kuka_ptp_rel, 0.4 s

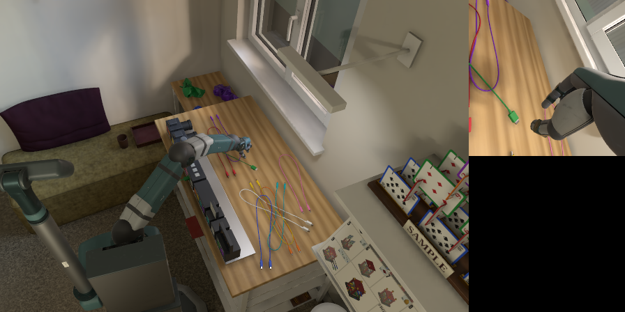R joints 55 54 72 10 -16, 490 -601 948, -6 -21 -98, 74 -66 9, 14, tips 16 27 124, 15 67 125, 7 44 74. Torso joints 670. Base. Camera -682 -133 2351, 63 -22 -75, -29 -96 4

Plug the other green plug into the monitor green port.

PTP_REL {A1 2.10, A2 14.14, A3 -16.73, A4 3.84, A5 3.67}
